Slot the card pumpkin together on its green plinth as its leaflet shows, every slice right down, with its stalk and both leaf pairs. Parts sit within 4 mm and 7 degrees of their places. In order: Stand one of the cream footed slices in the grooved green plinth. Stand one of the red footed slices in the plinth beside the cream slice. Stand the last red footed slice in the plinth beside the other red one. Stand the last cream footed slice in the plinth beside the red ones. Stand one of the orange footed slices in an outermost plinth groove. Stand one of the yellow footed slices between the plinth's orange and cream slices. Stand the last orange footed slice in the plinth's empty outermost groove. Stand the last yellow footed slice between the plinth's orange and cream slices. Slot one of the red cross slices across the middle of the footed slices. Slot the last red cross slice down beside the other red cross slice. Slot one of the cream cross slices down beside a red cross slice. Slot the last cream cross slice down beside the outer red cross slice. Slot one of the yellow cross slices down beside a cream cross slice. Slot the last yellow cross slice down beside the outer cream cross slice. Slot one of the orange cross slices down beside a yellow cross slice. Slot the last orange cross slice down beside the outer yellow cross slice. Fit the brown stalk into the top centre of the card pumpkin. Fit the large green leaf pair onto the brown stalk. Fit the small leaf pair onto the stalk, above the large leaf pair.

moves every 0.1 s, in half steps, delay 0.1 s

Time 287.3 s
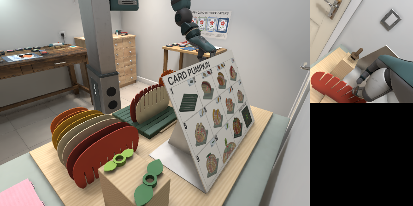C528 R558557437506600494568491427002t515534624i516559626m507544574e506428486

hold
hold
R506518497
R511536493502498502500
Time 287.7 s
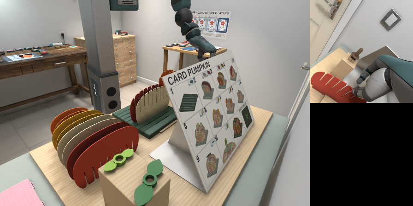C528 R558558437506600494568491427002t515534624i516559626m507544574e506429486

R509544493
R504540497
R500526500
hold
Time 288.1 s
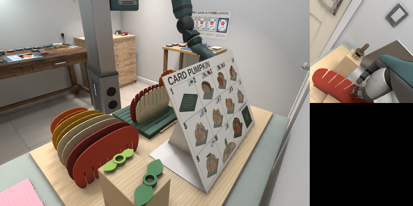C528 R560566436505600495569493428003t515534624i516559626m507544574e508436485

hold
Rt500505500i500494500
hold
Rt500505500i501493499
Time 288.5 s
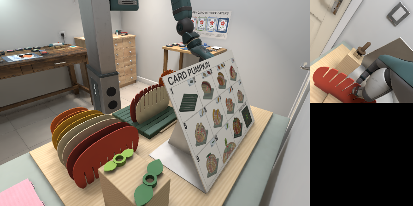C528 R559567436505600495569493428001t515535624i516558626m507544574e508437484

Rt500505500i501495499
Rt500503500i500498500
Rt501503499i501496499m500500499
Rt501504498i501494498m500500497
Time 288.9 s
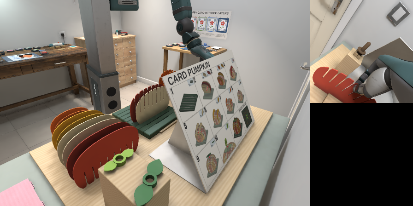C528 R559567436505600495569493428000t515539625i516553626m507544574e508437484

Rt500506498i501492498
Rt500507498m500500497
R500496502m500500497
R500484502m500500497
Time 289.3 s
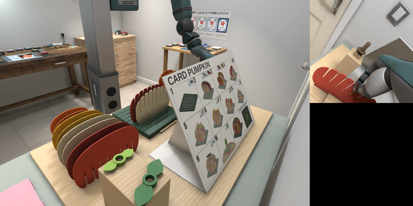C528 R559567436505600495569493428000t515539624i516552626m507544571e508437484

R500468500
R500454500t501506498m500500498
R500446500
R500430500
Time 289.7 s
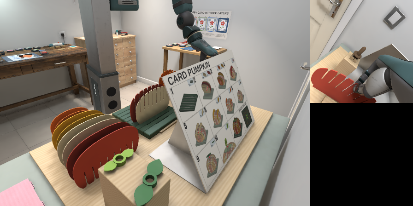C528 R559559436505600495569493428000t515539624i517552626m507544568e507431485

R500414500
R500404500
R496404499
R478416497500504500500
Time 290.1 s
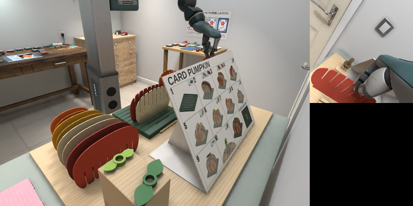C528 R559540436505600494569492428000t515539624i517552626m507544567e503417490

R456432496500508500500
R432462495502510500500
R412486492502514500500
R406498491500516500500
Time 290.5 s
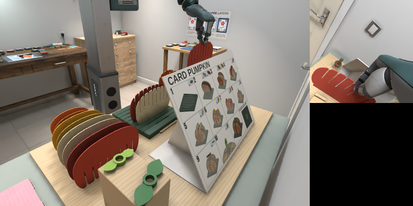C528 R548529435505600494564492424000t515539624i517552626m507544567e495404493

R411500490500516500500
R428502492500512502500
R448500493500508502500
R470500496
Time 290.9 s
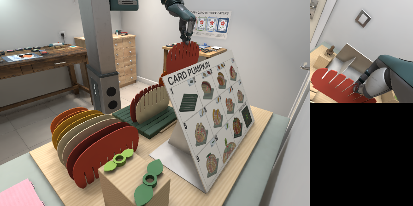C528 R531529434505600494556492418000t515539624i517552626m507544567e487400492

R490500497500502500500
hold
hold
R498500500
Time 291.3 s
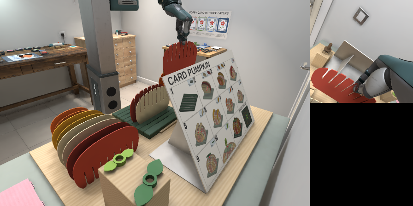C528 R529529433505600494555492417000t515539624i517552626m507544567e486400491

B493500503
B482500507
B469500512
B458499517
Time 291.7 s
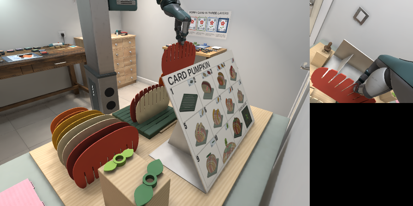C528 R527529432504600494556492417000t515539624i517552626m507544567e483400490

B448499521
R500500500 B442499523
B437499524
R500500500 B436498526
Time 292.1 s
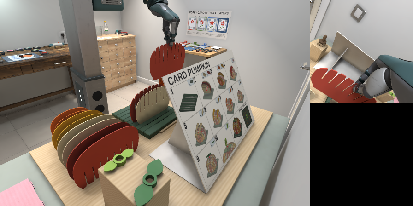C528 R514529424505600494561492421000t515539624i517552626m507544567e469400480

B438498525
B442499522
B449499518
R502500500 B459499517
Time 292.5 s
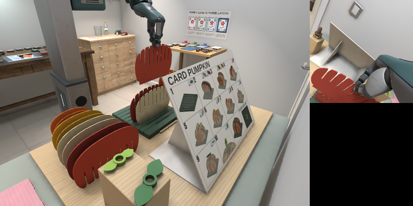C528 R501529413506600494566492426000t515539624i517552626m507544567e452400466

B470499512
B482500506
hold
R502500502
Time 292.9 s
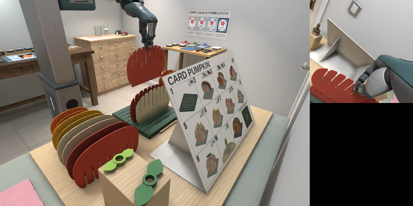C528 R496529409506600495569492428000t515539624i517552626m507544567e443400459

hold
hold
hold
R489512492500504498500
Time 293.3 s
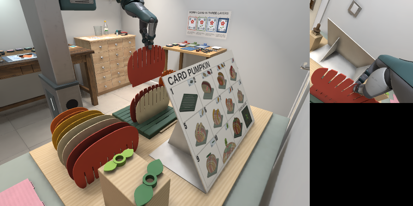C528 R496529409506600495569492428000t515539624i517552626m507544567e443400459

R482528487498506498500
R485554490
R495574495
R498586498
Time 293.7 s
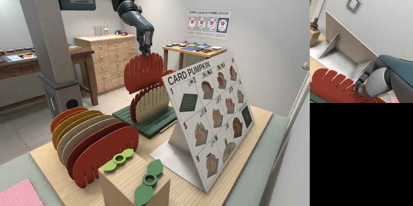C528 R493539407506600494567491426000t515539624i517552626m507544567e446408453

R500584500
R500566500
R498548500
R498534500
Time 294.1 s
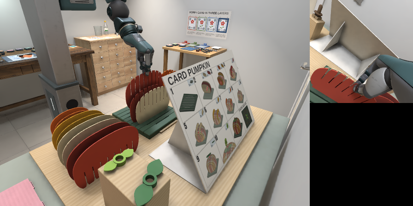C528 R493554407506600494567491426000t515539624i517552626m507544567e451420448

R500526500
R500518500
R500512502
hold
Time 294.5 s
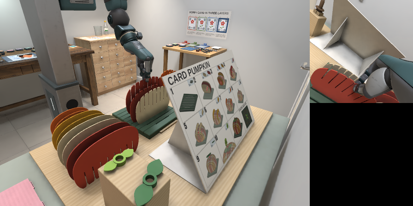C528 R493559407506600494567491426000t515539624i517552626m507544567e452424446

hold
hold
R498502498500502498500
R496506497
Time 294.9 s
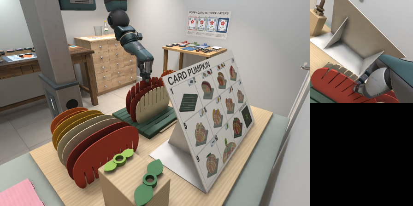C528 R493559407507600494566491426000t515539624i517552626m507544567e452424446

R496510497500502498500
R496510497
R498510498
R500510500
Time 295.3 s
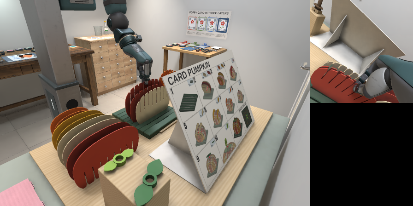C528 R493561406508600494565490425000t515539624i517552626m507544567e452427445

R500508500
R500506502
R501502504
R507500509500498500500
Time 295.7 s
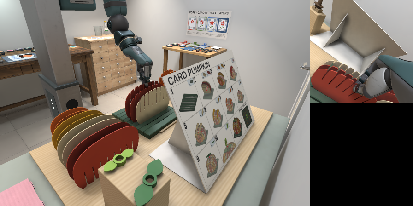C528 R493563407508600494566490425000t515539624i517552626m507544567e453428445

R509500509
R509502509500498500500
R505504507500498500500
R502506502
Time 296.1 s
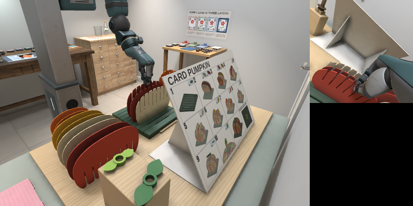C528 R494563408508599494567490426000t515539624i517552626m507544567e454428446

R498506500
R496506497
hold
hold
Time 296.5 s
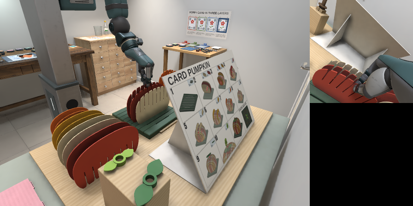C528 R494564408508600494567490426000t515539624i517552626m507544567e454429446

hold
Rt501503499i501497499
Rt501500500i500499500
Rt500498500i500502500
Rt500496500i499504500
Rt500496500
Rt500498500i499505500m500500501
Rt500501500m500499503
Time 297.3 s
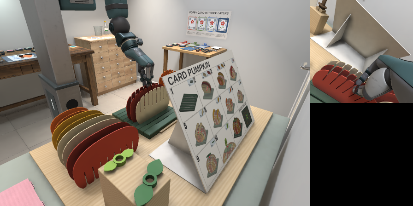C528 R494564408508600494567490426000t515535625i516555626m507544567e454429445

Rt500501500i500502500m500500505
R500492500i500501500m500500505
R500476500t500499500i500501500m500500502
R506468499i500502500m500500502
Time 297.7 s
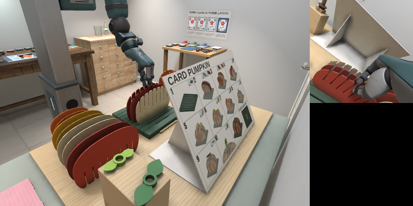C528 R494564408508600494567490426000t515535625i516558626m507543572e454429446

R515468496501496504500
R517476494t500499500
R508490497502498502500
R502498500
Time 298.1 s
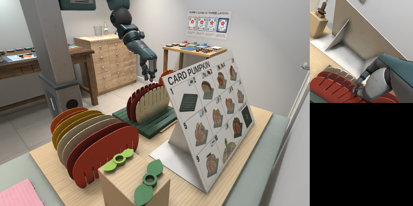C528 R496557407506600494568492427002t515534625i516560626m507544574e453423448

hold
hold
B503500500
B512500500
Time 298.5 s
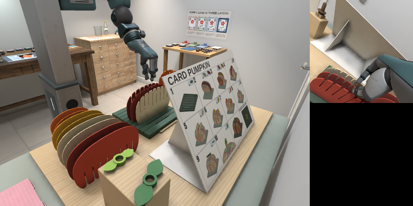C528 R497557408506600495568492427003t515534625i516560626m507544574e453423448

B525500499
B538500499
B548500499
B556500499
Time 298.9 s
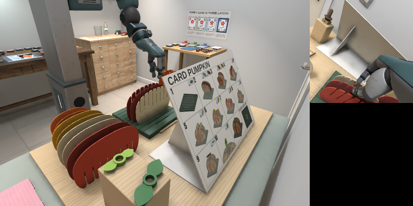C528 R506557416506600495568492428003t515534625i516560626m507544574e460423455

B561500499
B563500500
B562500500
B558500500
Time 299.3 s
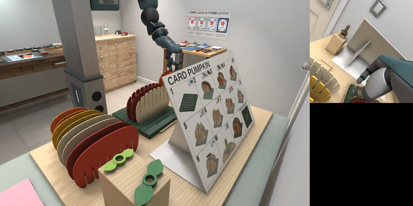C528 R524557435506600495568492427003t515534625i516560626m507544574e478423473

B551500500
B541500500
B530500500
B517500500
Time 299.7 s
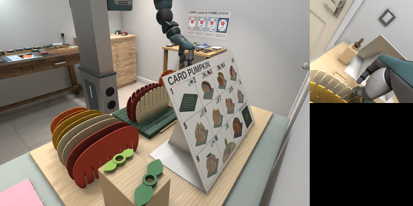C528 R540557451506600495568492427003t515534625i516560626m507544574e496423491

hold
hold
hold
hold
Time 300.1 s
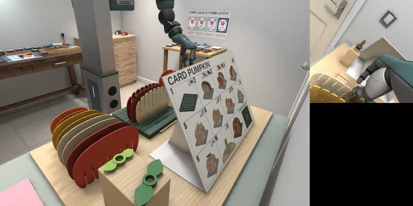C528 R540557451506600495568492427003t515534625i516560626m507544574e496423492

hold
hold
hold
R504520501
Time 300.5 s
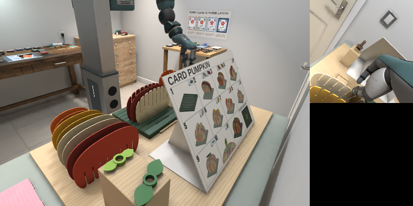C528 R540557451506600495568492427003t515534625i516560626m507544574e497423492

R510542501500498500500
R508548501
R502544500
R500526500
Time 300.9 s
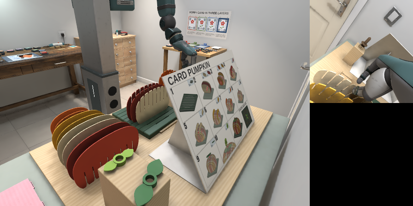C528 R542567452506600495569492428003t515534625i516560626m507544574e499431490

R500508500
hold
Rt500506500i500495500
hold
Rt500506500i500494500
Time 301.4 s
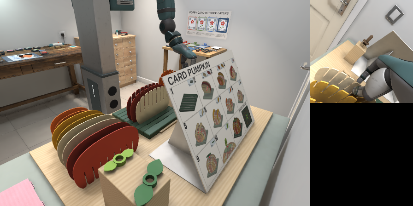C528 R542568452506600495569492428001t515535625i516559626m507544574e499433490

Rt500506500i501494500
Rt501505498i501494498m500500499
Rt501506498i501493498m500500497
Ri501495498
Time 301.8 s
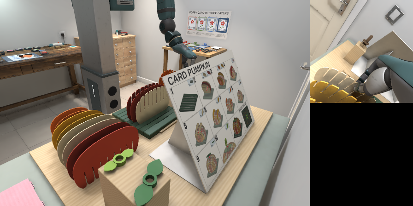C528 R542567452506600495569492428000t515539625i517552626m507544573e499433490

Ri500498499m500500497
Rm500500497
R500498500m500500497
R500484500
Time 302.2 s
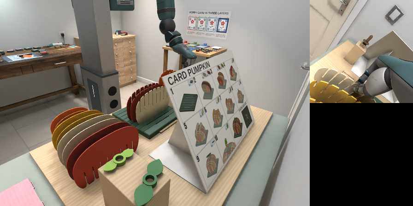C528 R542567452506600495569492428000t515539625i517551625m507544569e499433490

R500468500m500500498
R500456500
R500448502
R500432500
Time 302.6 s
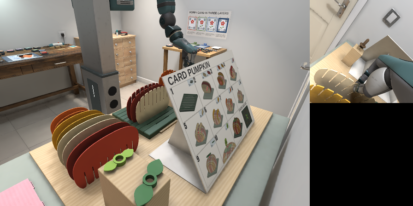C528 R542559452506600495569492428000t515539625i517551625m507544567e497425492

R500416500
R500406500500500500500
R498404500
R484412498500502500500
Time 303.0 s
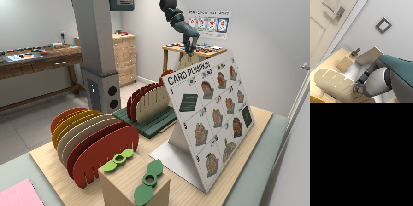C528 R542542452506600494569491428000t515539625i517551625m507544567e493413496

R464428495500506500500
R440458494502512500500
R424484492502514500500
R433498491500512500500
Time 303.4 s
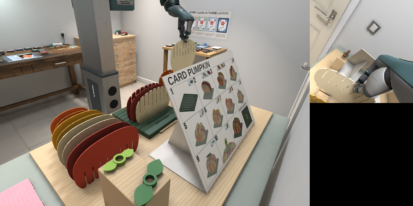C528 R532529451506600494564492424000t515539625i517551625m507544567e485400501

R451500491500510500500
R474502495
hold
R498500500
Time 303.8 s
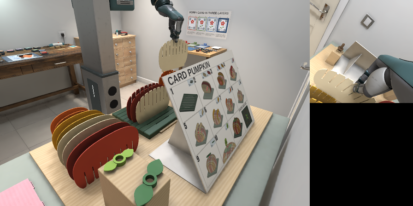C528 R524529449506600494560492420000t515539625i517551625m507544567e480398500

hold
hold
B493500502
B481500505
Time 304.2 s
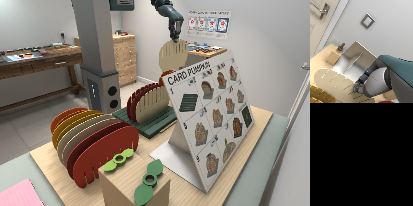C528 R523529449506600494560492420000t515539625i517551625m507544567e479398499

B468500509
B457500512
B448499515
B442499518
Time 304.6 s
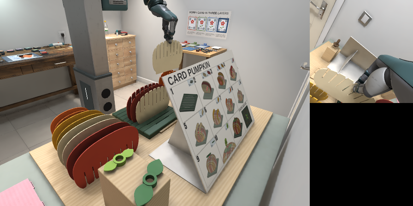C528 R515529441506600494562492422000t515539625i517551625m507544567e472398492

B438499518
B437499517
B440499517
B446499515
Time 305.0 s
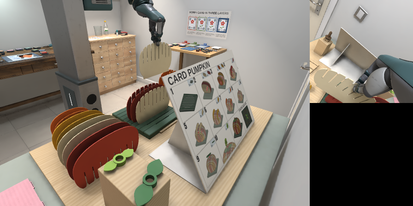C528 R502529426506600495566492425000t515539625i517551625m507544567e456398475

B454499512
B464500509
B476500506
B489500503
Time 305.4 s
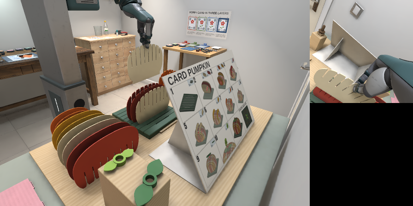C528 R492529414507600495569492428000t515539625i517551625m507544567e444398460

hold
hold
R491510489504504503500 B500500500
R481524473505506505500
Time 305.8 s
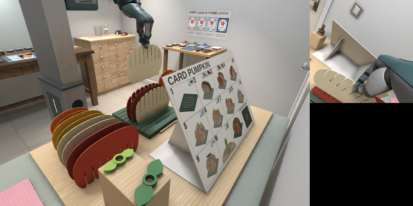C528 R492530414505600496568493427000t515539625i517551625m507544567e443398459

R485550478503504504500
R495574491502502502500
R500586500
R498584500
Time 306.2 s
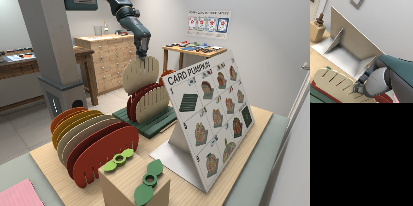C528 R490542411503600498567496426000t515539625i517551625m507544567e446405453

R496570499
R498550500
R500536500
R500528502
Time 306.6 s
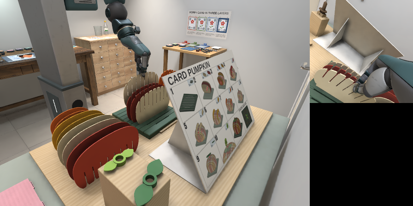C528 R490556411503600498567496426000t515539625i517551625m507544567e451418447

R500518500
R500512500
hold
hold
